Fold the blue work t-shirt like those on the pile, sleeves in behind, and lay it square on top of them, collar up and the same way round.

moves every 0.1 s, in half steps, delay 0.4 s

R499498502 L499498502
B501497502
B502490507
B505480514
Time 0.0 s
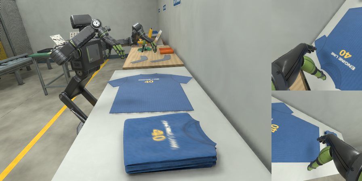C524 R463555510499600501591501459096t515488623i521606624m504606625r487607622l472604602e382543487 L522566596500600500409500542096t515512623i521394624m504394625r487393622l472396602e487553674

B508470521
B510461527
B512454532
B514448537
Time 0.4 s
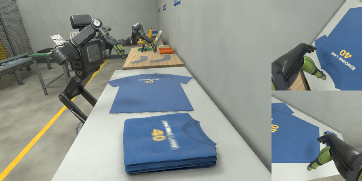C524 R465554508499600500592501461096t515488623i521606624m504606625r487607622l472604602e384543483 L522566596500600499408500540096t515512623i521394624m504394625r487393622l472396602e485553672

B515443540
B516440542
B516439543
B516439543
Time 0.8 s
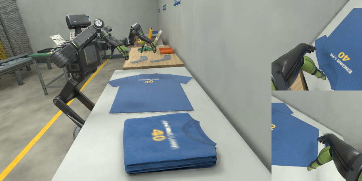C524 R472555496499600501595501469096t515488623i521606624m504606625r487607622l472604602e394543464 L520566589500600500405500532096t515512623i521394624m504394625r487393622l472396602e477553662

B516441541
B515445539
B513450535
B511457530
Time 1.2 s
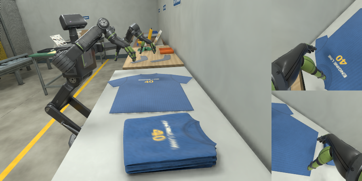C524 R483555482499600500598501482096t515488623i521606624m504606625r487607622l472604602e410543441 L519566580500600500402500519096t515512623i521394624m504394625r487393622l472396602e466553647

B509465524
B507474518
B504484512
hold
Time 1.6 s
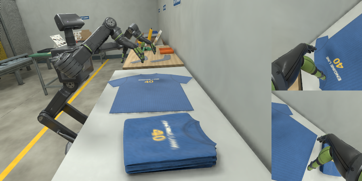C524 R493555471499600501600501493096t515488623i521606624m504606625r487607622l472604602e425543423 L519566573500600500400500508096t515512623i521394624m504394625r487393622l472396602e459553634

hold
hold
hold
hold
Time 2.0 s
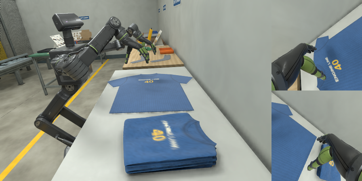C524 R497555468499600501600501497096t515488623i521606624m504606625r487607622l472604602e431543417 L519566570500600500400500504096t515512623i521394624m504394625r487393622l472396602e456553630

hold
hold
hold
hold
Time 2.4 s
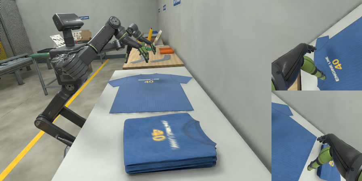C524 R497555469499600500600501497096t515488623i521606624m504606625r487607622l472604602e431543417 L519566571500600500400500504096t515512623i521394624m504394625r487393622l472396602e457553630

R493504496t500501500i500499500m500499500r500499500l500499500 L487502513t500499500i500501500m500501500r500501500l500501500
R486514491m500499500r500498500l500499501 L478506523m500501500r500502500l500501501
R482520490t500508502i500496501m500496500 L468510533t500492502i500504501m500504500r500502500
R479524488t500503501i500497501r500497500l500497502 L463514539t500497501i500503501r500503500l500503502
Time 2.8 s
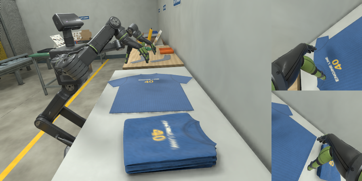C524 R497555469499600500600501497096t515488623i521606624m504606625r487607622l472604602e431543417 L519566571500600500400500504096t515512623i521394624m504394625r487393622l472396602e457553630

R476530485i500498501l500498501 L459518547i500502501l500502501
R476538483t500501500i500498500r500496500l500498501 L455522549t500499500i500502500r500504500l500502501
R476542483t500506501i500496501m500499500l500499501 L454528550t500494501i500504501m500501500l500501501
R474548481t500504500i500496500m500495500r500496500l500498501 L453532552t500496500i500504500m500505500r500504500l500502501
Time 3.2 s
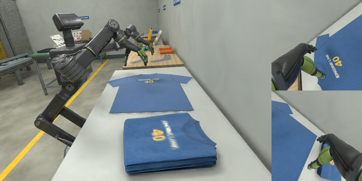C524 R494559466499600500600501497094t515493624i521602625m504603625r488604622l472603603e427545414 L513568577500600500400500504094t515507624i521398625m504397625r488396622l472397603e452556637

R474552481t500501500i500499500m500499500r500497500 L453536552t500497501i500501500m500502500r500503500
R474554481500502500500t500507501i500497500m500498500r500495500l500497501 L454542550t500488502i500506501m500504501r500505500l500503502
R476556483t500502500i500497500m500495500l500498501 L458546545t500499500i500499500m500501500
R477560484t500505500i500498500m500498500r500497500l500498501 L460548542t500491500i500504501m500504500r500503500l500503501
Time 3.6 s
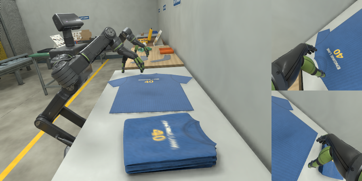C524 R489569462499600500600501497087t515497625i521598626m504601625r488600622l472599605e419550409 L503575588500600500400500504087t515503625i521402626m504400625r488400622l472401605e441560648

R480564484498500499500t500515500i500493501m500495500r500498500l500498501 L466550539t500505498i500500499r500503500l500502501
R482564488t500502499i500497499m500495500r500495500l500497501 L469554534t500502499i500507499m500505500r500505500l500502501
R485564490t500499499m500495500l500496501 L474554528t500502499m500505500
R486564491t500496499i500499499m500495500r500496500l500496501 L478554523t500498500i500503500m500505500r500504500l500502501
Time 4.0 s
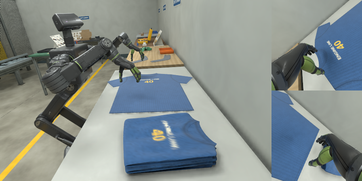C524 R484582458499600500600501496080t515501625i521595626m504596625r488595622l472596607e409554405 L494585598500600500400500504078t515497626i521404626m504403625r488405622l472406608e426563658

R489562491t500502500i500499500m500499500l500498501 L483554517t500497500i500502500m500504500
R492560494t500510500i500495501m500498500 L487554513t500497500
R494556495t500503500i500497500 L491554508t500494500i500504500
R494554498t500497500i500499500m500498500 L494554508t500498500i500500499
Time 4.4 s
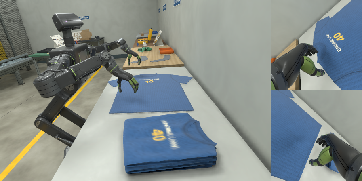C524 R480596456500600500600500496071t515505624i521591625m504591625r488590622l472591608e402557402 L488597605500600500400500504073t515498625i521411626m504409625r488410621l472409608e414563664

R494550498 L495550506t500494500i500503500m500503500
R497544497 L493546505t500501500i500498500m500501500
R497536497 L496536502
R498528499 L499528502i500498500m500499500
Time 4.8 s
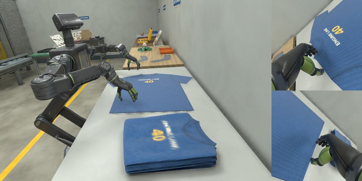C524 R479609455500600500600500496064t515509624i521587625m504589625r488589622l472591609e399559402 L486609607500600500400500504065t515493625i521414625m504411626r488412621l472410609e410564665

R500514500 L500516500
R500504500
hold
hold
